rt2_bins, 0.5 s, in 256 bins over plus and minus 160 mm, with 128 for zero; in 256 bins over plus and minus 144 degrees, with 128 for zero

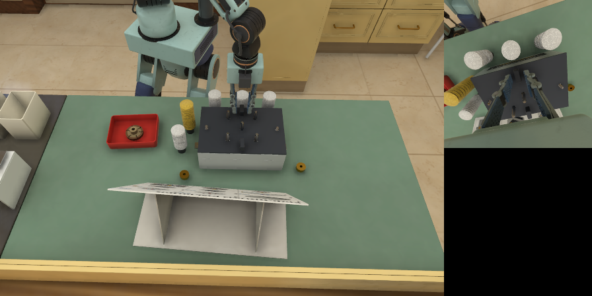R 221 390 128, 1 0 -100, -36 93 0, 32. Camera 838 583 858, -51 -22 -83, -39 92 0

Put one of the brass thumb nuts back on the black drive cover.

0 138 162 176 128 128 128 173
